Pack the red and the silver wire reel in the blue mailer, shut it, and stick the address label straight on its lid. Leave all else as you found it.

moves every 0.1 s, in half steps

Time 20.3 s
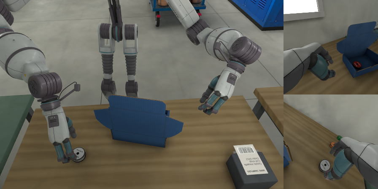C544 R431664347509600502516500401074t521511653i530605654m506605654e346577452 L562643383454589503519507598027t521466653i530418654m506418654e582632513

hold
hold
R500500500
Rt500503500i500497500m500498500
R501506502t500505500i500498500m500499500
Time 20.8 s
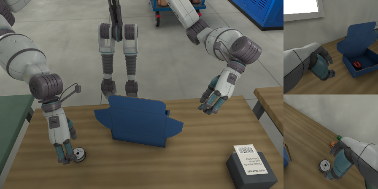C544 R432665347508600501516500401072t521512653i530604654m506604654e346578452 L562643383454589503519507598027t521466653i530418654m506418654e582632513

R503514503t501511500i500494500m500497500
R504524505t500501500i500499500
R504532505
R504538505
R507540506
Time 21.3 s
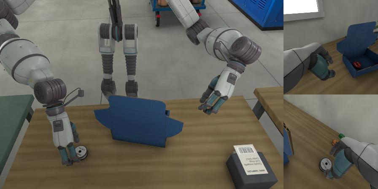C544 R433673348508600502516500401067t521515653i530602654m506602654e348582453 L562643383454589503519507598027t521466653i530418654m506418654e582632513

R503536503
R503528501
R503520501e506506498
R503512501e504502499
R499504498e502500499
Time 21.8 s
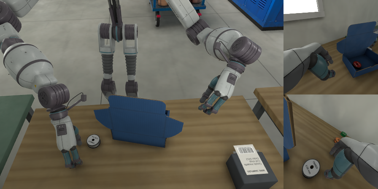C544 R433678348508600501517500401068t521514653i530602654m506602654e350585453 L562643383454589503519507598027t521466653i530418654m506418654e582632513

R500502500
hold
hold
R500490500t500498500i500501500m500502500
R501480504t500496500i500503500m500503500
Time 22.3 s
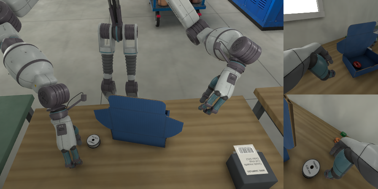C544 R433677348508600501516500401069t521513653i530603654m506603654e350585453 L562643383454589503519507598027t521466653i530418654m506418654e582632513

R509472514
R519470527
R530470540
R537474548e488492502
R540486549e494498502
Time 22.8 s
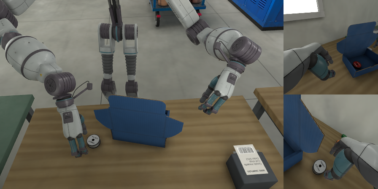C544 R440670357509600501516500401074t521511653i530605654m506605654e346583454 L562643383454589503519507598027t521466653i530418654m506418654e582632513

R536500544t500503500i500497500m500498500e499506503
R527514533t500504500m500499500e505514502
R519528521t501512500i500493500m500497500e510518503
R512534508t500501500i500499500m500499500e511518502
R505532502m500499500e511516502
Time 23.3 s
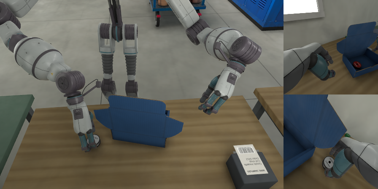C544 R446676364508600501516500401064t522517653i530600654m506603654e348586455 L562643383454589503519507598027t521466653i530418654m506418654e582632513

R503526501e507514502
R501516502e504508500
hold
R499500498
hold
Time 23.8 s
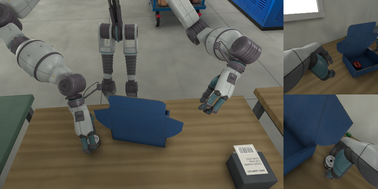C544 R446678364509600501516500401068t521514653i530602654m506603654e349588455 L562643383454589503519507598027t521466653i530418654m506418654e582632513

hold
Rt500502500i500498500m500498500
Rt500505500i500495500m500495500
hold
Rt500505500i500495500m500495500
Rt500504500i500495500m500495500
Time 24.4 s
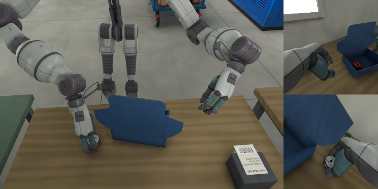C544 R446678364509600501516500401057t521519653i530596654m506597654e349588455 L562643383454589503519507598027t521466653i530418654m506418654e582632513

Rt500504500m500495500
Ri500496500m500495500
Rt500498500i500501500m500495500
Rt500504500i500498500m500499500
Rt501516498i500491499m500497499
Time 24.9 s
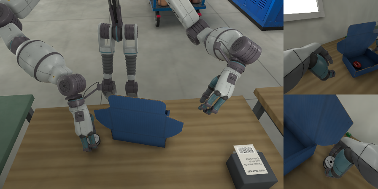C544 R446678364509600501516500401053t521520653i530594654m506592655e349588455 L562643383454589503519507598027t521466653i530418654m506418654e582632513

Rt502528495i500484497m500494498
Rt502528494i500483497m500491497
Rt502528494i499481496m500489497
R499494503t502528494
R498488505
R491478516500498500500i500481496
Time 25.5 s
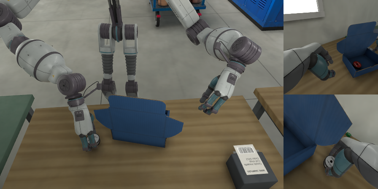C544 R446677364509600501516500401049t521523653i530593654m505592654e348588455 L562643383454589503519507598027t521466653i530418654m506418654e582632513

R482468532500496500500
R475458554500494500500
R475452571500490500500e436472528
R482450584500488500500e438468530
R496448585502488499500e448470526
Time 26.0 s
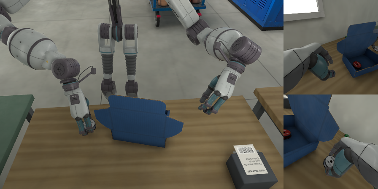C544 R441667379508600501523499403049t521523653i530592654m506592654e334582462 L562643383454589503519507598027t521466653i530418654m506418654e582632513

R521448578502486499500e469476514
R544454567503486501500e492482496
R569458547503486501500e521486477
R587464527503486501500e545490462
R599474508502486499500e565494452
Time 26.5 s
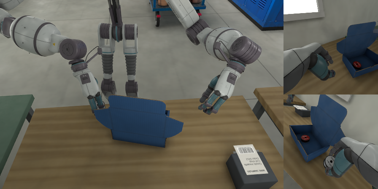C544 R453655394508600502534500406049t521523653i530592654m506592654e334578460 L562643383454589503519507598027t521466653i530418654m506418654e582632513

R604484493502486499500e577498450
R606490480500486500500e584498451
R603496474500486500500e587500454
R590504473500488500500e580504463
R573508473499490498500e569504472
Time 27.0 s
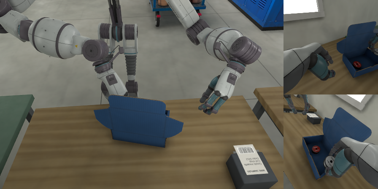C544 R480653389507600505545501411049t521523653i530592654m506592654e356578447 L562643383454589503519507598027t521466653i530418654m506418654e582632513

R551508477499494498500
R530508484499496498500
R512504493
hold
hold
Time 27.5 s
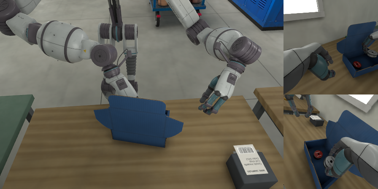C544 R488655385508600505548500413049t521523653i530592654m506592654e363578445 L562643383454589503519507598027t521466653i530418654m506418654e582632513

hold
R500510500
R499522498
R499544498
R499558498e508528505
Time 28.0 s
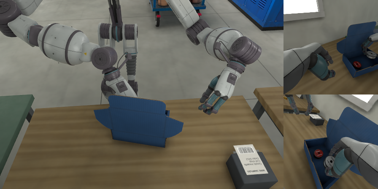C544 R487659385508600505549500413049t521523653i530592654m506592654e364581445 L562643383454589503519507598027t521466653i530418654m506418654e582632513

R497570499498500501500e511532507
R499570498
R500560500
R501544502
R500526500
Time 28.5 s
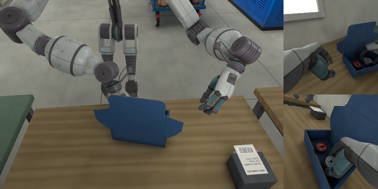C544 R487676385508600504549500413049t521523653i530592654m506592654e367590448 L562643383454589503519507598027t521466653i530418654m506418654e582632513

R500514500t502522496i499486497m501492498
R500506500t501507499i500495499m500497499
Rt500499500i500501500m500501500
hold
Ri500501500m500501500
Rt500500499i500501500m500501500
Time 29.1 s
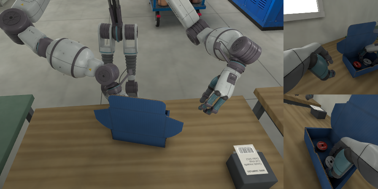C544 R487678385508600504549500413053t521520653i530594654m506594654e367591448 L562643383454589503519507598027t521466653i530418654m506418654e582632513

Rt500498500i500503500m500503500
Rt500495500i500505500m500506500
Rm500505500
Rt500498500i500502500
hold
Rt500501500
hold
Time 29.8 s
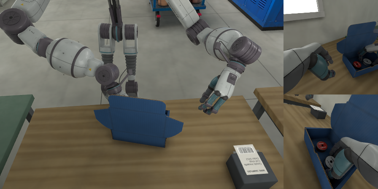C544 R487677385508600504549500413062t521517653i530599654m505600655e367591448 L562643383454589503519507598027t521466653i530418654m506418654e582632513

hold
R500490500 L493502503
R500474500t500502500i500498500m500498500 L481504505
R501452502t500505500i500495500m500495500e490470491 L465510509499500498500
R501434504e489460487 L449514513
R504418505500506500500t500504500i500495500m500495500e491458486 L436518518
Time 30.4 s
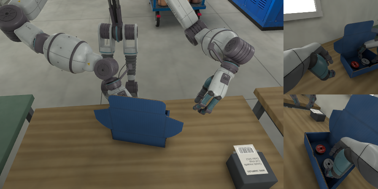C544 R487668385508600504549499413055t521520653i530595654m506596654e365586447 L555645384455589502519507598027t521466653i530418654m506418654e580635515

R507408508498510501500t500504500i500495500m500495500e493460488 L428520519
R512406510496516501500i500495500m500495500e501462487 L424520520499500498500
R514406510495520504500t500504500i500496500m500495500 L424520520
R515410507495522504500t500504500i500496500m500495500 L424522520
R515408501494524502500t500504500i500496500m500495500e523464481 L426522519
